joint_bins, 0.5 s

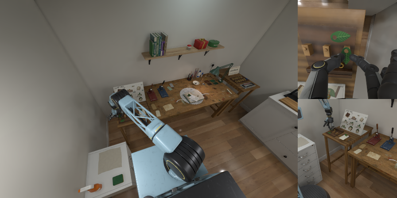R joints -27 87 -2 55 1 38 -64, 800 344 902, 1 -3 -100, 1 100 -3, 13, tips 0 -20 176, 30 124 157, 0 16 179, -30 122 160. Torso joints 893. Base. Camera 14 180 2042, 63 -20 -75, -30 -95 0

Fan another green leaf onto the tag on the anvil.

128 121 128 135 128 128 128 0 128 128 128 128 124 132 128 128 128 128 126 130 128 128 128 128
